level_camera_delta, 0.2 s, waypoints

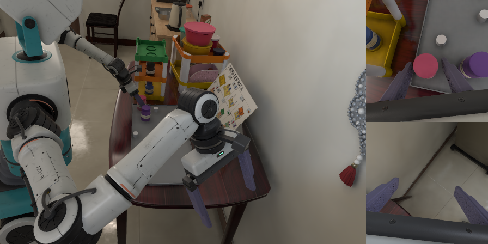R 168 517 429, 41 91 -10, -75 27 -60, 128. L -118 811 1268, 45 87 22, 44 0 -90, 66. Base. Camera 1626, 7 58 81, 99 -12 0

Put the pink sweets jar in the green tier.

R500500500 L500501500500500500468 B500500500
